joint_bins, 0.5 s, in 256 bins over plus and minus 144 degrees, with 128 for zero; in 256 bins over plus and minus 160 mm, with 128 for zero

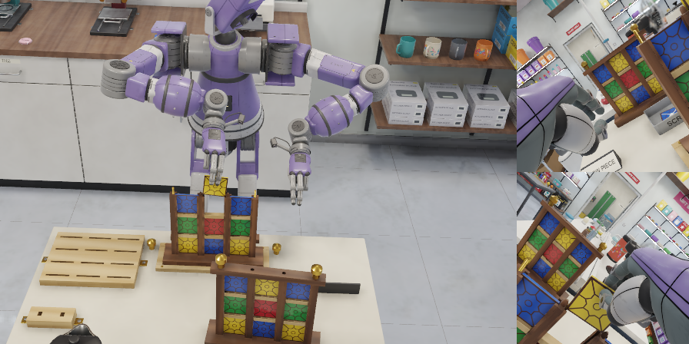R joints 118 24 -102 115 35 -84 92, 537 -1 297, 39 -7 -92, 92 10 38, 0, tips 21 66 112, 21 77 126, 5 77 125, -10 38 59. L joints 106 71 -120 134 -9 -62 104, 476 233 188, 50 0 -87, -87 0 -50, 19, tips 20 -63 113, 21 -97 126, 4 -97 125, -10 -38 59. Torso joints 491. Base. Camera 2001 85 1367, -81 2 -58, -1 100 5

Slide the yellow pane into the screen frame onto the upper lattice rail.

127 129 128 129 127 128 129 1 128 128 128 128 128 128 128 128 128 128 128 128 128 128 128 128 128 128 128 51 128 128 128 128 128 128 128 128 128 128 128 128 128 128 128 128
